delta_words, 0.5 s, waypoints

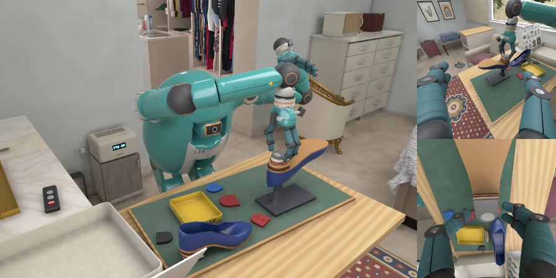R 219 449 895, 0 100 -1, 53 -1 -84, 54, tips 0 -36 146, 12 35 147, -12 35 147. L 332 286 1234, 5 29 -96, -99 10 -2, 126, tips 0 75 145, 12 -74 147, -12 -74 147. Base. Camera 665, 0 41 91, 100 0 0

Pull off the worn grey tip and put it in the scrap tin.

R down 7 tipaway 0 open 1t500499500i500500500m500500500 L right 0 B500500500
